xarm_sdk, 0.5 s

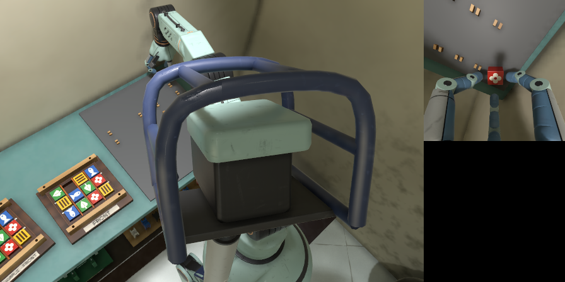R 645 -176 64, 0 0 -100, 100 -1 0, 48, tips 0 -32 146, 28 16 147, -28 16 146. Base. Camera -106 386 1132, 32 -41 -85, -64 -76 12
arm.set_servo_cartesian([645.0, -176.3, 64.5, -179.8, 0.0, 89.5])
arm.set_gripper_position(288)
arm.move_thumb(0.0, -32.2, 146.5)
arm.move_index(27.6, 16.1, 146.5)
arm.move_middle(-27.8, 15.9, 146.5)
base.move(0.0, 0.0, 0.0)

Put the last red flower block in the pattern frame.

arm.set_servo_cartesian([645.4, -174.5, 52.6, -180.2, 0.3, 89.4])
arm.set_gripper_position(328)
arm.move_thumb(0.0, -35.2, 146.5)
arm.move_index(30.6, 18.1, 146.5)
arm.move_middle(-30.8, 17.9, 146.5)
base.move(-0.1, 0.2, 0.0)
